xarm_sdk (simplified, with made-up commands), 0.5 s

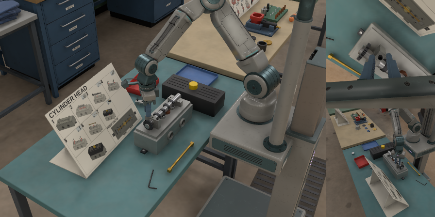R 434 285 161, 0 0 -100, 71 -70 0, 22. Camera -289 1296 1144, 43 -66 -61, -84 -54 0
arm.set_servo_cartesian([434.0, 285.0, 161.4, 180.0, -0.3, 45.4])
arm.set_gripper_position(174)

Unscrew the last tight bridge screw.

arm.set_servo_cartesian([433.5, 285.0, 165.7, 179.9, -0.2, 21.2])
